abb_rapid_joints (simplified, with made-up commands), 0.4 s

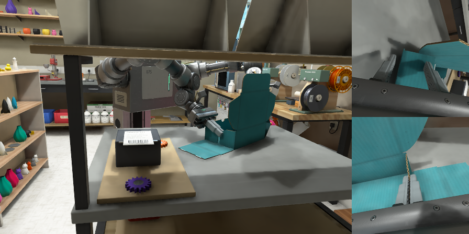R joints 112 8 -125 115 -76 -53 25, 636 -130 48, 90 -4 -44, -4 -100 1, 3. L joints 107 36 -105 98 -38 -5 -15, 675 123 94, 55 -51 -67, -2 -80 60, 59. Torso joints 613. Base. Camera 1087 -806 289, -69 69 -23, 70 71 3
T_ROB_R: MoveAbsJ [112.1,8.0,-124.6,114.9,-75.8,-52.8,24.9], v10, fine, tool0;
T_ROB_R: g_MoveTo 2.6;
T_ROB_L: MoveAbsJ [106.9,35.7,-105.0,98.1,-37.9,-4.8,-14.8], v10, fine, tool0;
T_ROB_L: g_MoveTo 58.7;
Set_torso [613.4];
Set_base [0.0,0.0,0.0];

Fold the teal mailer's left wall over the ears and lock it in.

T_ROB_R: MoveAbsJ [111.7,7.9,-124.7,114.3,-75.3,-52.5,24.3], v10, fine, tool0;
T_ROB_R: g_MoveTo 0.0;
T_ROB_L: MoveAbsJ [103.3,28.5,-105.9,96.6,-36.0,-10.4,-12.7], v200, fine, tool0;
Set_base [-0.1,0.0,0.0];
